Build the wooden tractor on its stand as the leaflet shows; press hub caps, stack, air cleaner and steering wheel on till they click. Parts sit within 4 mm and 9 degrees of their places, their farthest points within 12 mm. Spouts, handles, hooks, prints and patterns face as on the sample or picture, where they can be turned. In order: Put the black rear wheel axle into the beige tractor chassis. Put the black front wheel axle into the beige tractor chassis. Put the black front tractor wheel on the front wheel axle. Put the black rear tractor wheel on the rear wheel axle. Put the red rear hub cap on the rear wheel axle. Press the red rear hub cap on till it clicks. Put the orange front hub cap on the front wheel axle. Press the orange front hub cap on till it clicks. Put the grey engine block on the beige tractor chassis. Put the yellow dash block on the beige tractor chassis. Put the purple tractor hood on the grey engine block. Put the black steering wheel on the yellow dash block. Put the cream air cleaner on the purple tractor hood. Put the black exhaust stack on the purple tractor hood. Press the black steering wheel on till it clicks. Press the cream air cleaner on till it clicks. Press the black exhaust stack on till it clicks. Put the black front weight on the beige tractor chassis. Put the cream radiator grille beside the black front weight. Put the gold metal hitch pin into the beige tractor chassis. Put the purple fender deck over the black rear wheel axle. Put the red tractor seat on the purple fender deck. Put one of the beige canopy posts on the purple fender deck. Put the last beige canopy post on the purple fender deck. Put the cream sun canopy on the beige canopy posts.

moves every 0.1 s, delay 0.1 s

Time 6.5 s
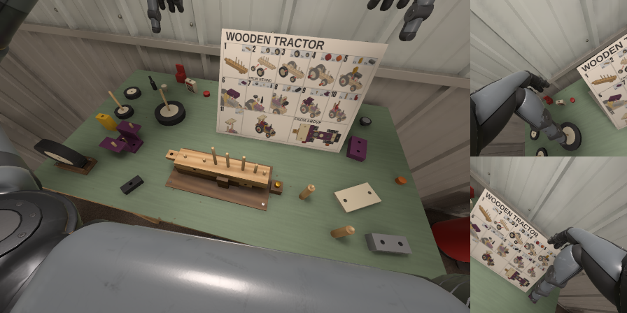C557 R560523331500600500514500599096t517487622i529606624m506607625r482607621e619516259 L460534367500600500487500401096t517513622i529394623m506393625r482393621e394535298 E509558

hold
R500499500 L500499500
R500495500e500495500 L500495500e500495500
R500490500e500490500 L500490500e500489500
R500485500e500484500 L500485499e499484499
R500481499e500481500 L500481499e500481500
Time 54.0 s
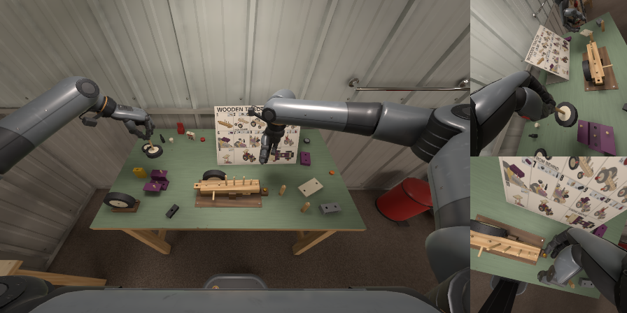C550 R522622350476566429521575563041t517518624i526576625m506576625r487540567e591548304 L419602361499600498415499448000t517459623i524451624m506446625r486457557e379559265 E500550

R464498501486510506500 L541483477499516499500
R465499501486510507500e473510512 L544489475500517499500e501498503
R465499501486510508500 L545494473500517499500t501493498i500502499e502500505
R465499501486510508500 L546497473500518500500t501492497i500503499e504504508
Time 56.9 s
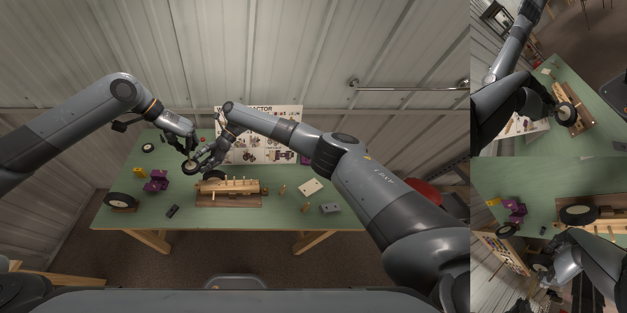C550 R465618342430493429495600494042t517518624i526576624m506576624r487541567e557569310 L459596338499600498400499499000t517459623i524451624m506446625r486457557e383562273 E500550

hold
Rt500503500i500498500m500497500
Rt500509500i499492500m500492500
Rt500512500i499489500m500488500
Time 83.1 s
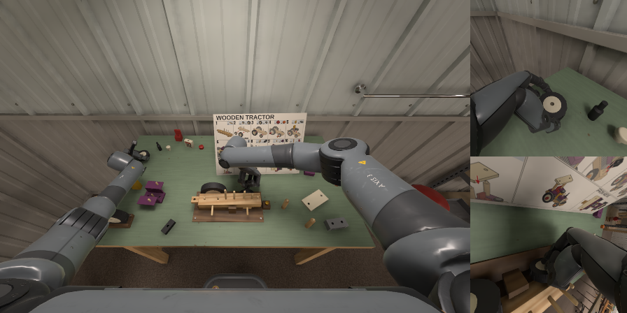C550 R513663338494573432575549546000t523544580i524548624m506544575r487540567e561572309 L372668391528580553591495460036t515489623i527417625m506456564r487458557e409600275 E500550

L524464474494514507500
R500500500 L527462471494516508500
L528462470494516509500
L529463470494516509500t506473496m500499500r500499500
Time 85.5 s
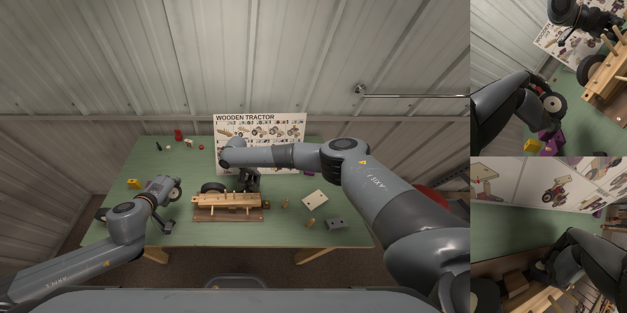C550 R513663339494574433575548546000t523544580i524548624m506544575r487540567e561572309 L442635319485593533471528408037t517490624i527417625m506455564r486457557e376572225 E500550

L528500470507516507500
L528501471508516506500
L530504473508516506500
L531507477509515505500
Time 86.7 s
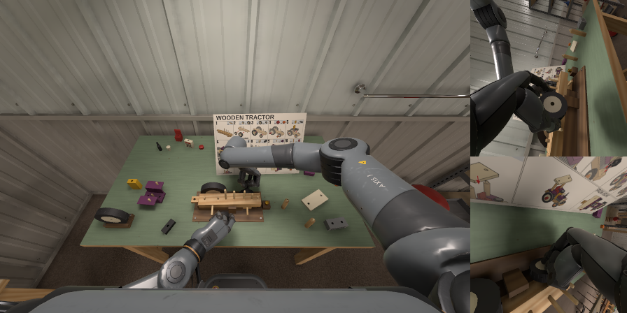C550 R513663339494574433575548546000t523544580i524548624m506544575r487540567e561572309 L491651302503567574415540466037t517490624i527417625m506455564r486457557e395602225 E500550

L542526508508514500500
L535522507507512500500
L525515506505508499500
L515509504502505499500
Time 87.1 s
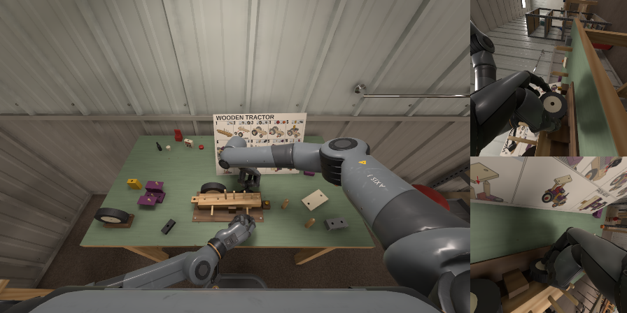C550 R513663339494574433575548546000t523544580i524548624m506544575r487540567e561572309 L507660304515559580411543486037t517490624i527417625m506455564r486457557e401608237 E500550

L506504502
L502501501500501500500
L500500500
hold
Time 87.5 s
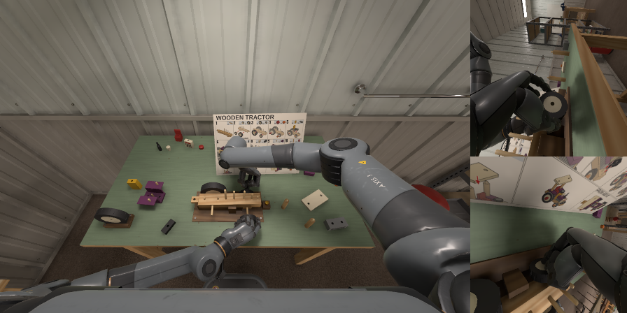C550 R513663339494574433575548546000t523544580i524548624m506544575r487540567e561572309 L512663306519557580410544491037t517490624i527417625m506455564r486457557e403609242 E500550

hold
hold
L500500501
L500500502
L500501505
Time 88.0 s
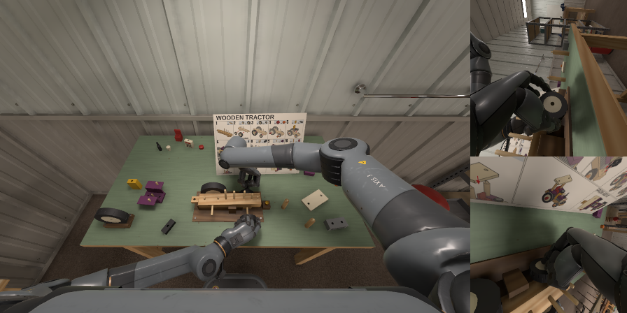C550 R513663339494574433575548546000t523544580i524548624m506544575r487540567e561572309 L511663306519557580410543491037t517490624i527417625m506455564r486457557e403609242 E500550

L499501507501500500500
L499501508
L500501508
L500500508
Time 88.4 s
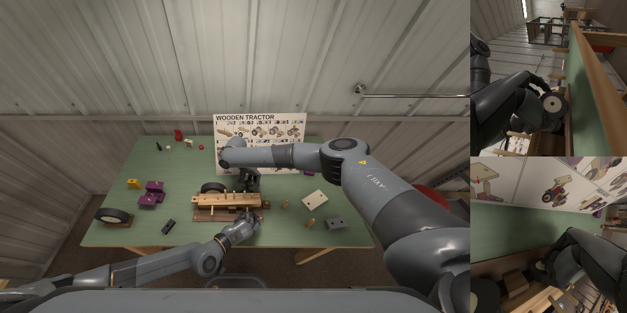C550 R513663339494574433575548546000t523544580i524548624m506544575r487540567e561572309 L511664309519556581410544491037t517490624i527417625m506455564r486457557e404609245 E500550

L500499508
L500499508
L500500509
L500500508
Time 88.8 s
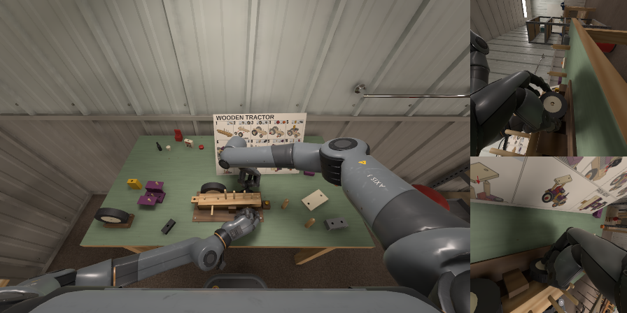C550 R513663339494574433575548546000t523544580i524548624m506544575r487540567e561572309 L511663313519556581410544491037t517490624i527417625m506455564r486457557e404609248 E500550

L500500507
L500499506
L500499504
hold
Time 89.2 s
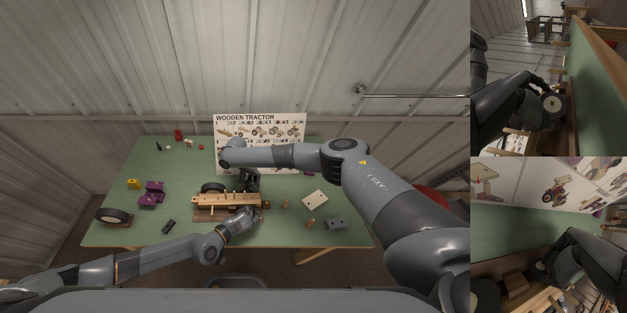C550 R513663339494574433575548546000t523544580i524548624m506544575r487540567e561572309 L511663316519556581410544491037t517490624i527417625m506455564r486457557e404609249 E500550

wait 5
L500500499t503479497i498520497
Lt501493500i499507500
L500500499t500501500i500499500
Lt500501500i500499500
Lt500501500i500499500
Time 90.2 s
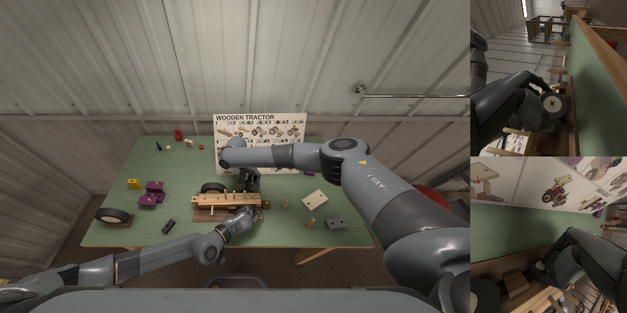C550 R513663339494574433575548546000t523544580i524548624m506544575r487540567e561572309 L511663315519556581410544491040t516491624i527415625m506455564r486457557e404609249 E500550

Lt500502500i500498500
Lt500506500i500495500m500500502r500501502
L500500499t500507500m500501505r500501505
L500500496t500507500i500498500m500502507r500501505
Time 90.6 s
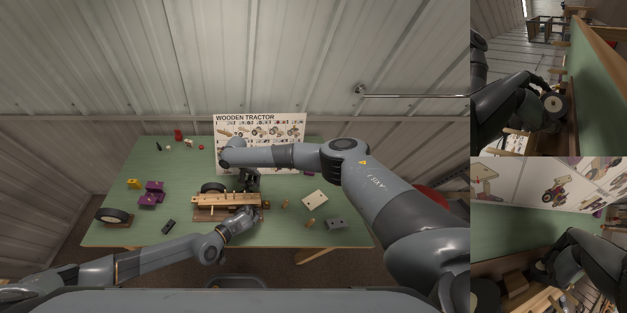C550 R513663339494574433575548546000t523544580i524548624m506544575r487540567e561572309 L511663315519556581410544491043t517493624i527411625m506455565r487458558e404609249 E500550

L499500491t500507500m500501507r500501506
L499500483t500507499m500500505r500501505
L500500477m500499504r500501504
L500499474t500499500
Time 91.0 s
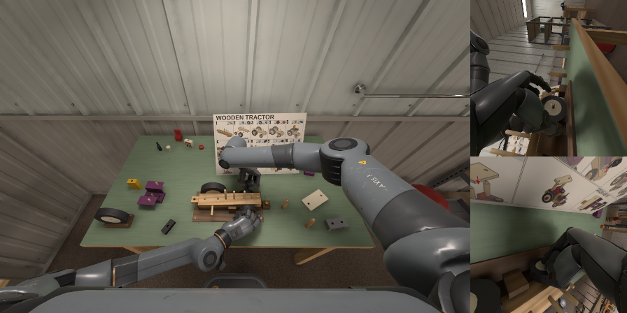C550 R513663339494574433575548546000t523544580i524548624m506544575r487540567e562572309 L511663310519556580410544491050t517500623i528410625m506457573r487460565e404609247 E500550

L500495475t500497500
L500482482
L500467490
L500455496
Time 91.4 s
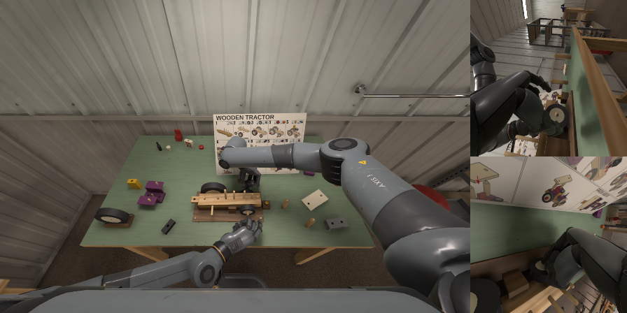C550 R513663339494574433575548546000t523544580i524548624m506544575r487540567e561572309 L511658301519556581410544491048t517498623i528410625m506456575r487460566e402608239 E500550

L500449499
L500445500
L500446500
L500451500
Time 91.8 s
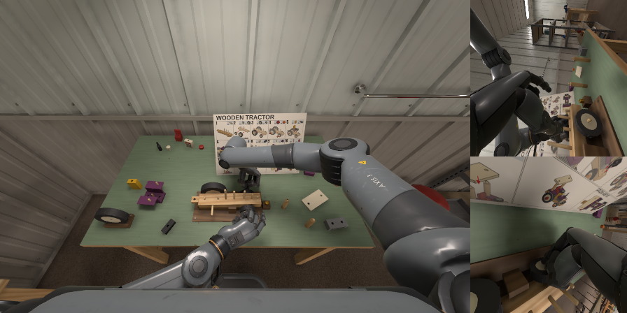C550 R513663339494574433575548546000t523544580i524548624m506544575r487540567e561572309 L511636301520557580410544491048t517497623i528410625m506456575r487460566e400607227 E500550

L500460500
L500472501
L500483501
hold
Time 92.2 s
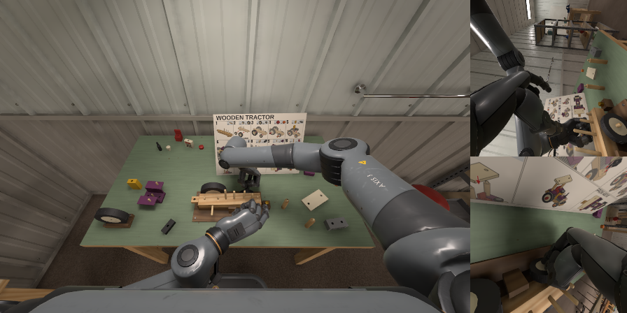C550 R513663339494574433575548546000t523544580i524548624m506544575r487540567e561572309 L511621301519556580410543491048t517497623i528410625m506456575r487460566e398605228 E500550

L501498499
hold
hold
hold
L498502501500500501500
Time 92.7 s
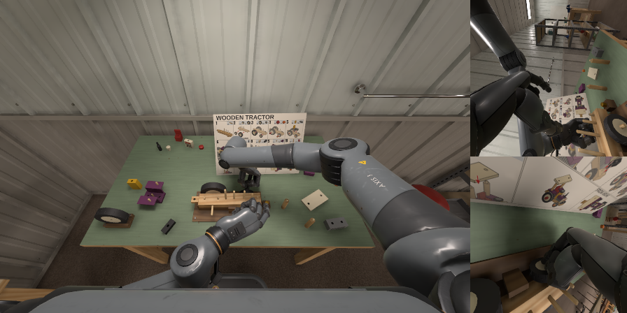C550 R513663339494574433575548546000t523544580i524548624m506544575r487540567e561572309 L511620301519556581410543491048t517497623i528410625m506456575r487460566e398605229 E500550

L495505503501500503500
L490508505503501505500
L485513509504502508500e487489510
L479517512504502512500e483485515
